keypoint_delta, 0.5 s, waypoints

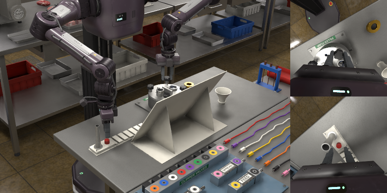R -145 938 1389, 1 100 0, -21 0 98, 35. L 121 895 1814, 0 100 0, 99 0 17, 30. Base. Camera 1013, 1 49 87, 100 -1 0

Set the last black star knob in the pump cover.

R500500500 L500506500470500495530500505 B500500500
